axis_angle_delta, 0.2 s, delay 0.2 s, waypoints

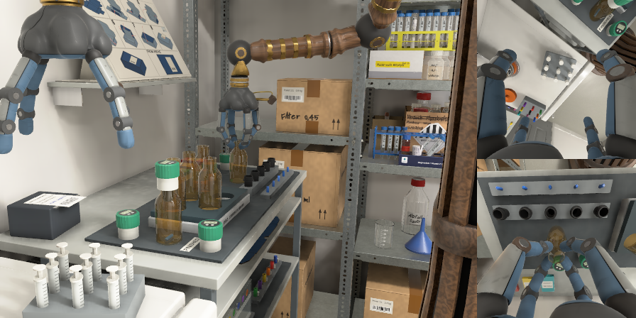R 615 -321 138, 0 0 -100, 59 81 0, 27, tips 0 -24 178, 23 -1 178, 0 23 178, -23 0 177. L 476 451 291, 0 0 -100, -1 -100 0, 195, tips 0 110 179, 110 0 179, 0 -110 179, -110 0 179. Base. Camera -71 910 398, 48 -85 -22, -87 -49 1

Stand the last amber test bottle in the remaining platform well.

right position: -0.2 0.4 1.5; gripper: 1.2; thumb: 0.0 1.6 -0.9; index: -2.4 0.0 -1.5; middle: 0.0 -2.4 -1.4; ring: 2.3 0.0 -1.3
left position: 0.0 0.1 0.0; rotation: 0.11 -0.08 0.99 0.6
base: 0.0 0.0 0.0
